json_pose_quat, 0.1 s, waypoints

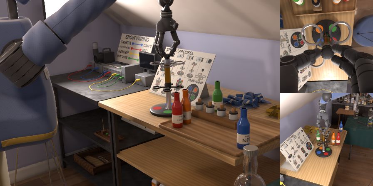R 754 213 310, -1 0 -100, -96 -27 1, 23, tips 0 -23 176, 15 22 178, -15 23 179. Base. Camera 169 -1652 663, 22 94 -27, 97 -24 -6
{"arm": {"position": [0.754, 0.213, 0.310], "rotation": [0.003, 0.797, -0.603, -0.001], "gripper": 0.023, "thumb": [0.000, -0.023, 0.176], "index": [0.015, 0.022, 0.178], "middle": [-0.015, 0.023, 0.179]}, "base": [0.000, 0.000, 0.000]}

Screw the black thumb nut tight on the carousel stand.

{"arm": {"position": [0.754, 0.212, 0.309], "rotation": [0.005, 0.637, -0.771, -0.001], "gripper": 0.008, "thumb": [0.000, -0.017, 0.174], "index": [0.015, 0.018, 0.177], "middle": [-0.015, 0.016, 0.176]}, "base": [0.000, 0.000, 0.001]}
